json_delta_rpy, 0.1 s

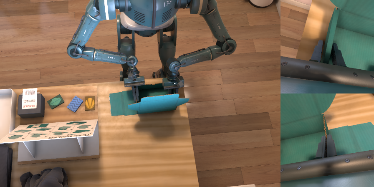R 417 -100 809, 88 5 -47, 5 -100 -1, 3. L 414 108 787, 57 3 -82, 6 -100 0, 24. Base. Camera 965 -155 2323, -36 5 -93, 8 100 2

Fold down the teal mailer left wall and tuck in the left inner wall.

{"right": {"grip": 0.00}, "left": {"position": {"x": -0.1, "y": 2.9, "z": 0.8}, "rotation": {"roll": 0.4, "pitch": -0.1, "yaw": 0.1}, "grip": 0.19}}
